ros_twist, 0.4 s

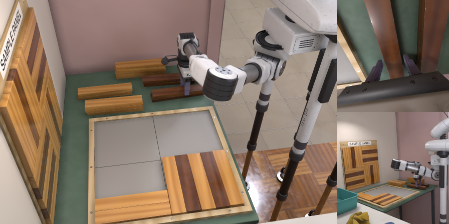R 512 -161 39, 0 0 -100, -6 -100 0, 57. Base. Camera 904 984 977, -20 -72 -67, -96 27 0

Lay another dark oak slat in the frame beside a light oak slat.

twist: {linear: {x: 0.000, y: 0.000, z: -0.001}, angular: {x: 0.00, y: 0.00, z: 0.00}}
gripper: {position: 0.035}
cmd_vel: {linear: {x: 0.000, y: 0.000}, angular: {z: 0.000}}
